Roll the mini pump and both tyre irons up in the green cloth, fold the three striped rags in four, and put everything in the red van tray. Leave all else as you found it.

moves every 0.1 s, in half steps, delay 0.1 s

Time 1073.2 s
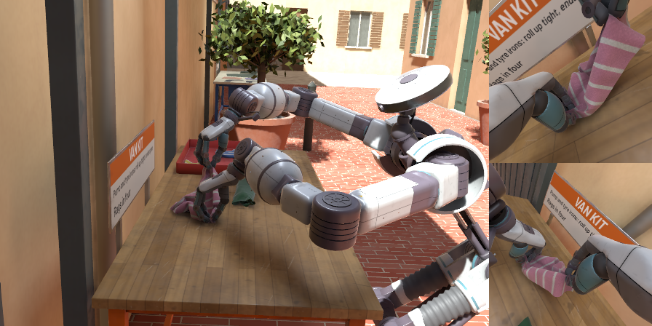C515 R475616668493600496414492450000t522552650i530569653m506570652e564574780 L480651630498600500600502501002t522451651i530429653m506427654e560611527

Lm500502500
L498502499
Lt500495499m500502500
L500504500500500503500i500504499
Lm500502500
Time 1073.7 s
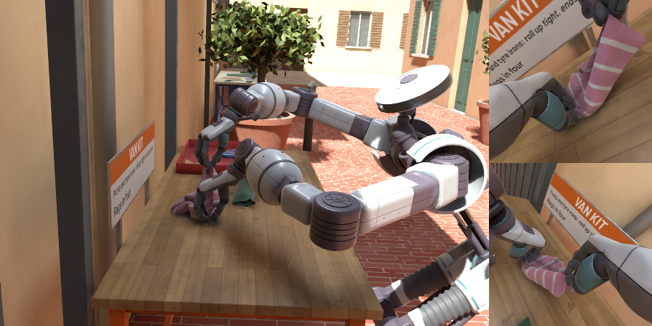C515 R475616668493600496414492450000t522552650i530569653m506570652e564574780 L480651630497600500600503500001t522450651i530430653m506429654e560611527

Lt501495498
Lt501494498i500505498m500503499
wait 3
Lt501490497i499508498m500504499
Lt501489496i499509497
Lm500504498
Lt501488496i500509497m500504498
hold
hold
L498502499
L498500499
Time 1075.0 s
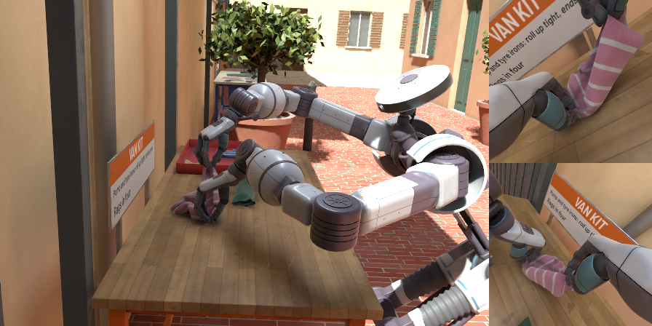C515 R475616668493600496414492450000t522552650i530569653m506570652e564574780 L480651630496600500600504500000t522450652i530430654m506430653e560611527

L500494500
L500490500t501488496m500504499
L500486500i499510497
L500482500t501488496
